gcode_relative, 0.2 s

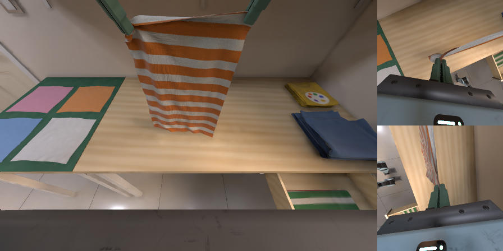R 509 -120 1246, 33 21 -92, 94 1 34, 2. L 509 131 1229, 42 -21 -88, -58 -81 -8, 3. Base. Head 0 52. Camera 190 0 1302, 62 0 -78, 0 -100 0

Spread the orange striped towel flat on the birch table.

T1 G91 G1 X0.0 Y0.0 Z0.0 A0.0 B0.0 C0.0 S2.1
T2 G91 G1 X0.0 Y0.0 Z0.0 A0.0 B0.0 C0.0 S1.8
M100 (base) -15.8 -28.8 0.1
